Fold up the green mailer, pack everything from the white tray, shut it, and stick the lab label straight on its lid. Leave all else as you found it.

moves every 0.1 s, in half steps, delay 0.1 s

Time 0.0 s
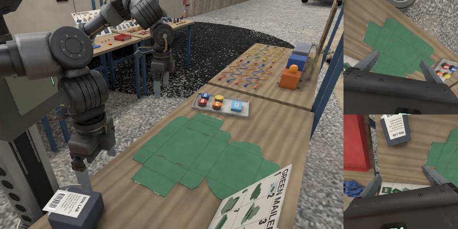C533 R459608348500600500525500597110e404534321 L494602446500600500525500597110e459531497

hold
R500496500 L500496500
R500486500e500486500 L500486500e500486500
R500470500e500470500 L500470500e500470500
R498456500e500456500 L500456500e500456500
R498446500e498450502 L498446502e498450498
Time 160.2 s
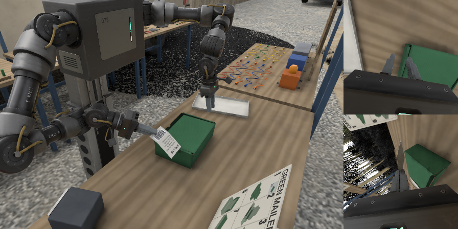C533 R491631418593536501464591522000e393607362 L551641476515599491451500413032e563548533

R561500580e578588597
R561500580e572578601
R559500582e566568608
R561498582e548562616
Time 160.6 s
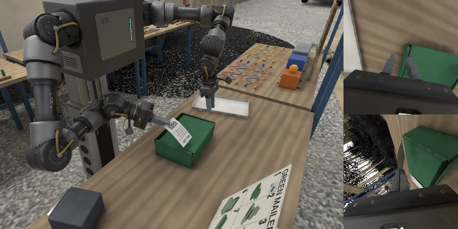C533 R503631434593537501464591522000e408624379 L551641476515599491451500413032e563548533

R559500582e544552614
R557502576
R542512558
R525522535 L498500496
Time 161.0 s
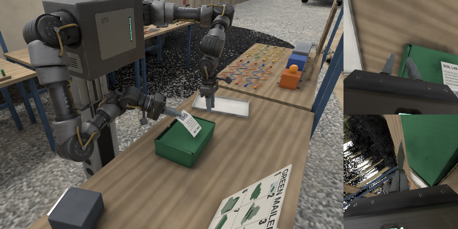C533 R515631449593537501464591522000e419634400 L551641477515599491451500413032e563548533

R509528518 L489502478
R496528508 L478504455
R490526504 L465506429
R486528507 L457508410
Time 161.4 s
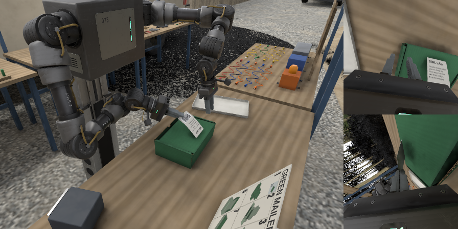C533 R516636453593537500464591522000e421635404 L548641471515599491451500413032e562548529

R488526506 L450508398e466502389
R488528506 L450510396e456486384
R490526504 L452514400e450490390
R490526504 L457520414e453508410
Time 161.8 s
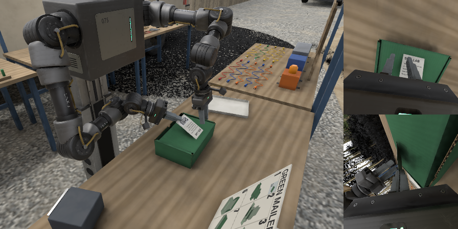C533 R514642454593537500464591522000e418636404 L539643452515599492451500413032e556549508

R492526506 L472532443e466526441
R494524506 L487542474
R496516504 L500544496
R500504502500500500514 L502530502
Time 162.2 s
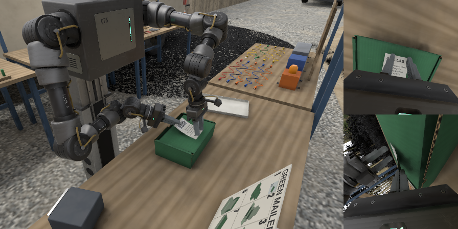C533 R513646455593537501464591522000e416636404 L534650442515599492451500413032e549552495

R500498500500500500509 L500518502
R496494500
R482494503
R470496505
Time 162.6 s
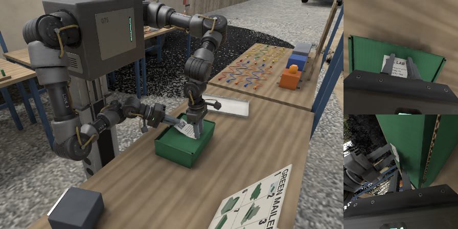C533 R512646455593536501464591522009e415636404 L534653442515599492451500413032e548555495

R460498505e472506507
R458496502500500502500
R459498481502500504500
R466500457504500508492
